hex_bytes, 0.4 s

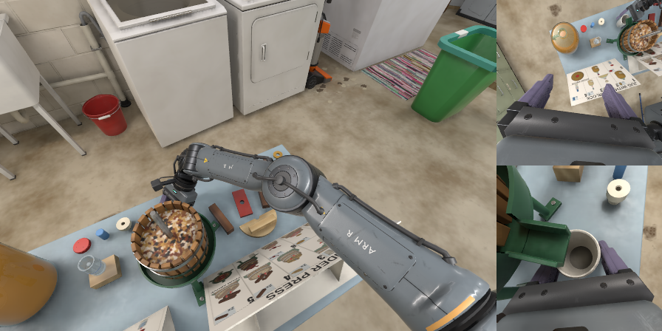R -251 681 306, -43 77 -48, -75 0 66, 72. L -520 144 -45, 1 98 22, 100 -1 0, 94. Base. Head -29 53. Camera 707, 0 80 60, 100 0 0

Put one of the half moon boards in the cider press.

6937AC5B07E77FD8203C8800800800800800800000800800800800800
